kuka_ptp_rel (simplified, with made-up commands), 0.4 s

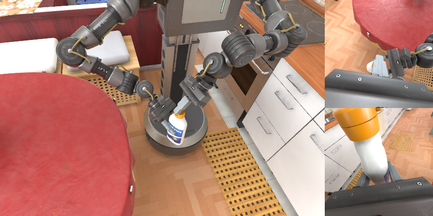R joints 51 60 -98 121 15 -30 -118, 511 -219 137, 72 50 -48, 56 -83 -1, 45. L joints 83 -9 -80 75 -60 -12 -91, 519 -232 270, 14 -61 -78, -98 -21 0, 0. Torso joints 778. Camera 937 -425 851, -59 19 -78, 25 97 4

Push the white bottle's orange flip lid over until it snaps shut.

R: PTP_REL {A1 0.02, A2 0.30, A3 0.04, A4 -0.04, A5 -0.09, A6 0.31, A7 0.08}
R: GRIP(34.0)
L: PTP_REL {A1 1.92, A2 0.55, A3 1.43, A4 1.47, A5 -2.19, A6 0.82, A7 2.03}
L: GRIP(40.0)
